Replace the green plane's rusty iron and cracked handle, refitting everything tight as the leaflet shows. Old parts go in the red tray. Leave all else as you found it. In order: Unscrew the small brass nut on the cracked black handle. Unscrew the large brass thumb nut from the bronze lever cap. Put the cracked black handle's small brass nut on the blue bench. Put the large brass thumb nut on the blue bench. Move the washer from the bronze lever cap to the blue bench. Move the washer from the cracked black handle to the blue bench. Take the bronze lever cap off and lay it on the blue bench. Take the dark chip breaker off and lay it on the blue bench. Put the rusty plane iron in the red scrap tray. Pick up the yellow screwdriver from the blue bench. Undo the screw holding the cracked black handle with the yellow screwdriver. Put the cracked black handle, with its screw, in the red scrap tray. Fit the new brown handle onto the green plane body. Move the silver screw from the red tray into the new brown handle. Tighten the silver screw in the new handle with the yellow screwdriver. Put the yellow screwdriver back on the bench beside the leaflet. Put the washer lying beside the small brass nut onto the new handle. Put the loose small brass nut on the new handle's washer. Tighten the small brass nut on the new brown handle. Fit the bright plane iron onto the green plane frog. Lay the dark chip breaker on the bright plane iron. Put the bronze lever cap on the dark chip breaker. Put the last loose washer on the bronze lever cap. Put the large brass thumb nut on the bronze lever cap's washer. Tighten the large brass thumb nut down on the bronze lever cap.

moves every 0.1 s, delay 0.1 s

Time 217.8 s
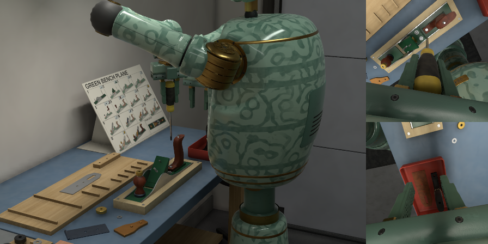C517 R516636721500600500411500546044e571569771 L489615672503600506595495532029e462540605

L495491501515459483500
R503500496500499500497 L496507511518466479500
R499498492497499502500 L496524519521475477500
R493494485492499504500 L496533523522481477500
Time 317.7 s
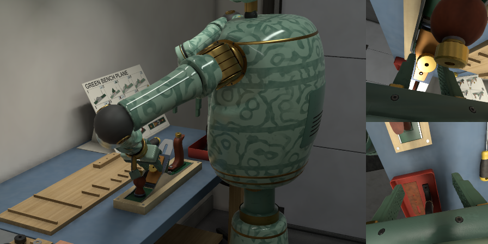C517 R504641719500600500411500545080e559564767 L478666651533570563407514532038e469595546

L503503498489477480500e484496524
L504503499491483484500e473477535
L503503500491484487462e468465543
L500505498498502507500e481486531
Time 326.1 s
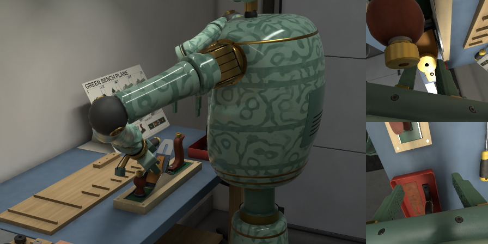C517 R504641719500600500411500545080e559564767 L478666651533571562447459574031e466591549

L502504498490480485500
L502504499483464471500
L501505499482461468500e486498523
L502505498482461468500e486496524
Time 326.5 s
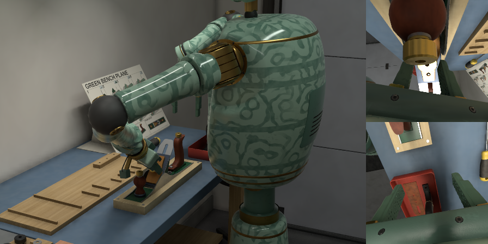C517 R504641718500600500411500545080e559564767 L478666651533570563420485558038e466591549

L502504498481462468500e486496525
L503503498481462468500e486495525
L503504499484467472462e485493527
L502504499496494498500e492504518
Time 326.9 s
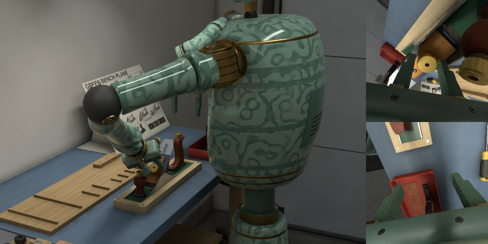C517 R504641718500600500411500545080e559564767 L478666651534570563409542502036e463585552

L502504499508524527500e500519509
L502505499515540541500e505529503
L502505499518544544500e504527505
L502504499518543543500
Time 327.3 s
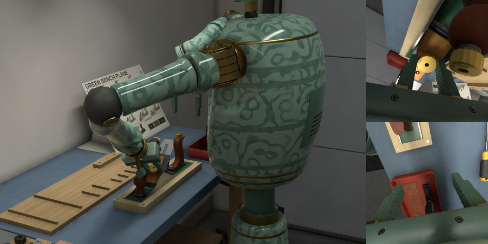C517 R504641718500600500411500545080e559564767 L478666651533571562407515533031e463586552

L502504499518541541500
L502504498518541541500
L502504498516536536510
L502504498503509512507
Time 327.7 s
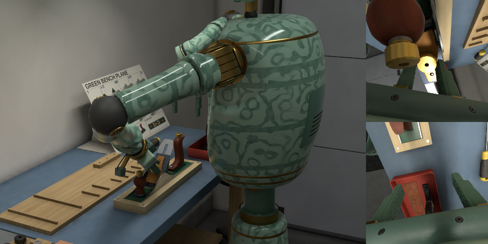C517 R504641718500600500411500545080e559564767 L478666651533571562447459574033e466591549

L503504499490480484500
L502504499483464470500
L502504498482461468500
L502504498482461468500e486496523
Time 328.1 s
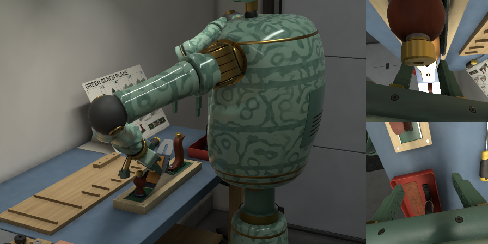C517 R504641719500600500411500545080e559564767 L478666651533570563420485559038e466591549

L503504498481461468500e485494526
L502504499481461468500e485494527
L503504499484467472462e486494527
L503505498496494498500e492505519
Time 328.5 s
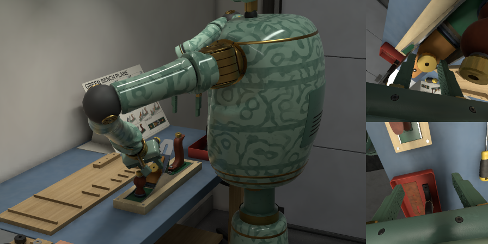C517 R504641718500600500411500545080e559564767 L478666651534570563409542501038e463585553

L502504498508525527500e500519508
L502505498515540541500
L502505498517543543500
L502504498518543543500
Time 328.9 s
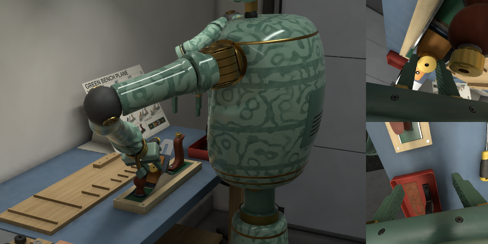C517 R504641718500600500411500545080e559564767 L478666651533570563407515532030e463586552

L502504498518543542500
L502504498517541541500
L502504498515535536510
L502504498503509511507
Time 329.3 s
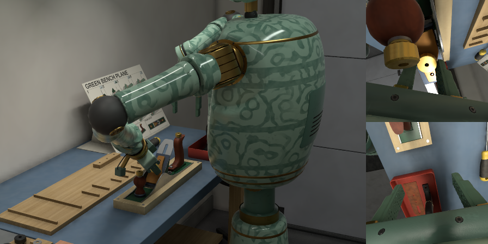C517 R504641719500600500411500545080e559564767 L478666651533571562447459574031e466591549

L502504498490480484500
L502504499483464470500
L502505499482461468500
L502504498482461468500e487498524
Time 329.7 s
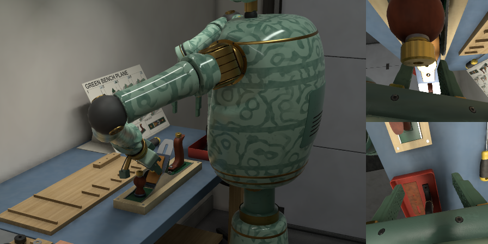C517 R504641718500600500411500545080e559564767 L478667651533570563420485559037e466590549

L502504498481461468500e485493525
L503504498481461468500e485493526
L504504499483467472462e486494526
L503504499495494498500e493506518
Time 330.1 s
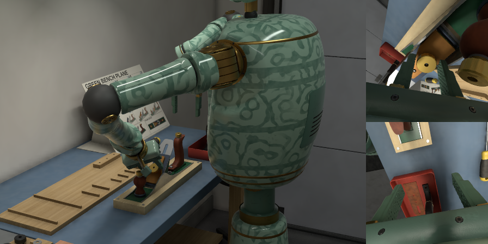C517 R504641718500600500411500545080e559564767 L478667651534570563409542501037e462585553

L502504499509525527500
L501504498516540541500
L501504498518543543500
L502504498518543543500
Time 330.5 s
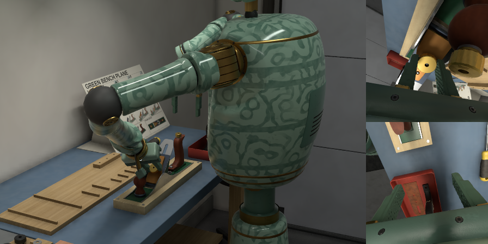C517 R504641718500600500411500545080e559564767 L478667651534570562407515533029e463586552

L502504498516539540500
L502504498510525527500
L502504498504510513500
hold
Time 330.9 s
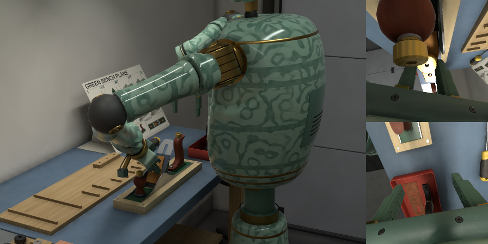C517 R504641719500600500411500545080e559564767 L478667651533571562433471569029e466590550

hold
L502504498506516517500
L502504498511527527510
L502504498503509511509
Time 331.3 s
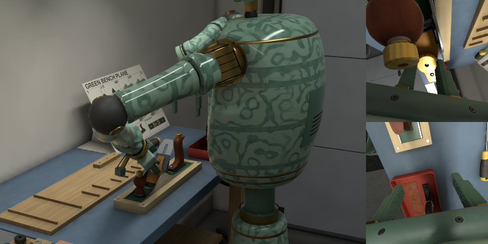C517 R504641719500600500411500545080e559564767 L478667651533571562447459575029e466591549

L502504498491480485500
L502504499484464471500
L502505498481461468500
L502505498481461468500e486497524
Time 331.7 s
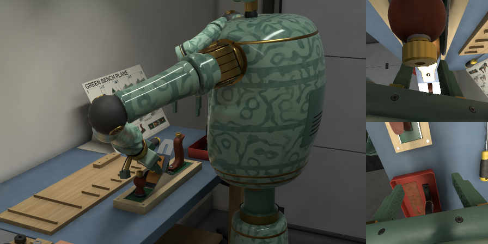C517 R504641718500600500411500545080e559564767 L478666651533570563420485558038e466590549

L502504498482462469500e485494525
L503504499482462468500e485494526
L504503500483467472462e485493529
L503504499495495498500e493507518
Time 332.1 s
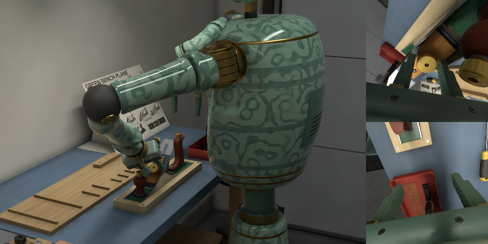C517 R504641718500600500411500545080e559564767 L478667651534570563409542502038e462585553

L502504498509524526500e501521507
L501504498516540541500e505528502
L501504498517543544500
L501504498518543543500
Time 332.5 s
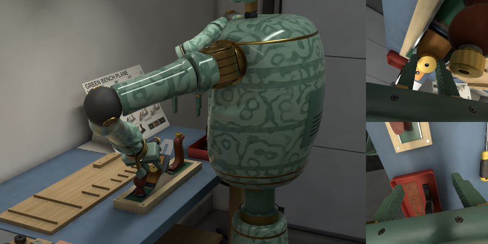C517 R504641718500600500411499545080e559564767 L478667651534571562407516533030e463586552

L501504498518542542500
L502504498518542541500
L502504498515536536510
L502504498504509512508
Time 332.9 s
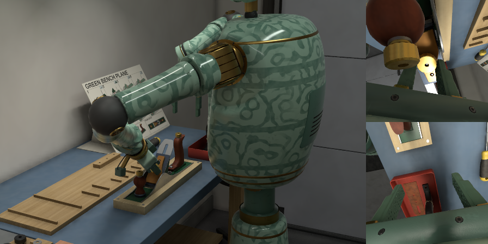C517 R504641718500600500411500545080e559564767 L478667651533571562447459575030e466591549

L502504498491480485500
L502504498483464471500
L502504499481461468500e486497524
L502504499482461468500e485495525
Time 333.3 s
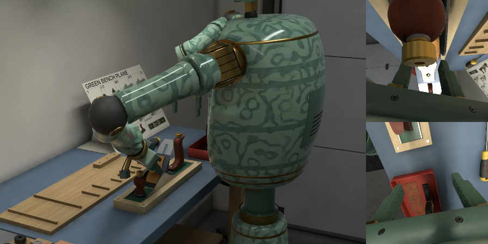C517 R504641718500600500411500545080e559564767 L478666651533571563420485558039e466591549

L502504498482462468500e486495525
L503504498481462468500e486495525
L504504499483467472462e486494527
L503505499495494498500e493507517
